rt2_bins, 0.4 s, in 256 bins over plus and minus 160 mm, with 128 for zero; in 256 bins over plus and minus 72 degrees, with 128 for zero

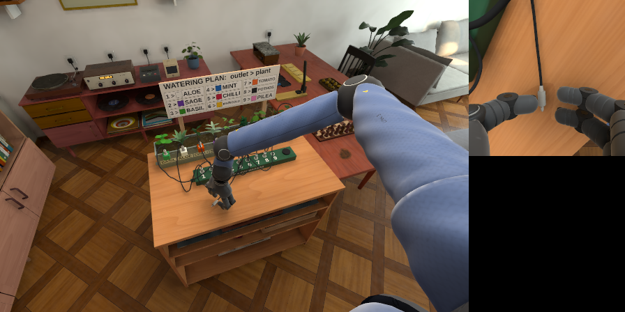R 685 -17 45, 15 10 -98, -75 -64 -17, 22, tips 0 -23 159, 15 22 160, -15 22 160. Base. Camera 138 -15 920, 68 -10 -73, -14 -99 0

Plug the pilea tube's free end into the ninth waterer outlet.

0 139 133 117 125 138 135 217 128 128 128 128 128 128 128 128 128 128 128 128
